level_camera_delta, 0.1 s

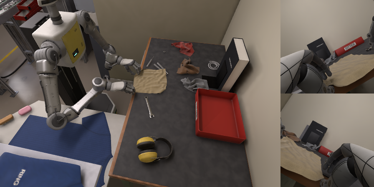R -71 884 723, 65 76 3, 75 -64 -17, 24, tips 15 31 134, 25 71 136, 7 71 136, -11 71 131. L -37 884 901, 57 76 -31, -76 63 17, 24, tips 15 -30 134, 25 -71 135, 7 -71 136, -11 -71 132. Base. Camera 1820, -1 78 62, 100 1 0

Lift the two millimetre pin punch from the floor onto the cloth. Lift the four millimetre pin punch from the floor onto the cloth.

R501500499500500500501t500500500i500500500m500500500r500500500 L501500499500500500501t500500500i500499500m500500500r500500500 B498502500
